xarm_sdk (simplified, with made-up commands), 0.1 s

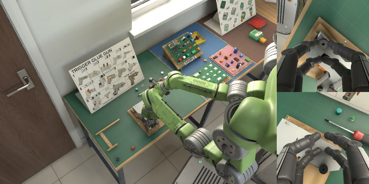R 575 -58 819, 52 13 -85, 25 -97 1, 6, tips 18 -11 147, 18 10 146, -18 11 147, -18 -11 146. L 474 80 812, 2 -6 -100, 94 35 0, 14, tips 18 15 146, 18 -14 147, -18 -7 143, -18 6 143. Base. Camera 122 643 2009, 36 -46 -81, -80 -61 0
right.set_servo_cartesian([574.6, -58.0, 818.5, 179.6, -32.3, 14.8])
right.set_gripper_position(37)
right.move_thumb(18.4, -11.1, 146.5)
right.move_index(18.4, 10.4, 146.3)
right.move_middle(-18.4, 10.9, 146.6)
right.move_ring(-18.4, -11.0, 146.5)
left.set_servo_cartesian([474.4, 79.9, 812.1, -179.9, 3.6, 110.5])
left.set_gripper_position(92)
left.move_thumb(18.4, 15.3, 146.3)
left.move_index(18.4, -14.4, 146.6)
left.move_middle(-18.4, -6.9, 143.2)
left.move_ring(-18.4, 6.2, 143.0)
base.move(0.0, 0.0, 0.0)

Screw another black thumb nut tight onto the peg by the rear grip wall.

right.set_servo_cartesian([573.1, -58.5, 812.4, 179.6, -32.0, 14.8])
right.set_gripper_position(38)
right.move_thumb(18.4, -10.8, 147.0)
right.move_index(18.4, 10.8, 146.4)
right.move_middle(-18.4, 11.9, 146.7)
right.move_ring(-18.4, -17.0, 148.6)
left.set_servo_cartesian([466.0, 78.4, 812.5, -179.9, 3.7, 80.0])
left.set_gripper_position(3)
left.move_thumb(18.2, 6.2, 142.7)
left.move_index(18.4, -2.0, 141.5)
left.move_middle(-18.4, -3.8, 142.0)
left.move_ring(-18.4, 2.2, 141.1)
base.move(0.1, 0.0, 0.0)
